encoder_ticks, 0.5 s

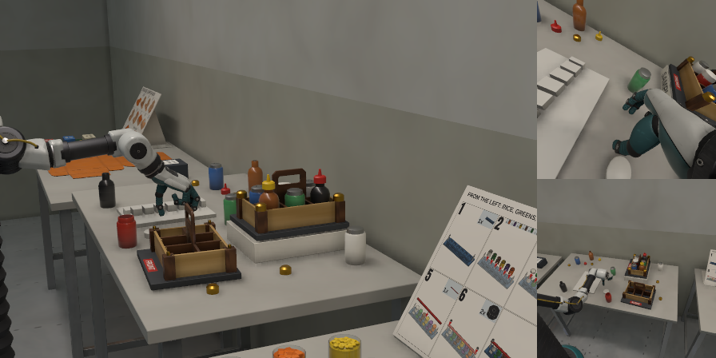R joints 17 38 75 42 -56 8, 516 -495 907, 5 18 -98, 96 -27 0, 60, tips 14 9 124, 24 84 125, 6 84 125, -10 40 66, -21 39 60. Torso joints 457. Base. Camera -309 -2244 1431, 53 82 -23, 84 -55 -2
2236,2479,2896,2523,1408,2144,60,14,9,124,24,84,125,6,84,125,-10,40,66,-21,39,60,457,0,0,2048

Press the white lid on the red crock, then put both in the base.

1997,2615,3075,2558,1511,2338,60,14,9,124,23,84,125,6,84,125,-10,40,66,-21,39,60,457,0,0,2048
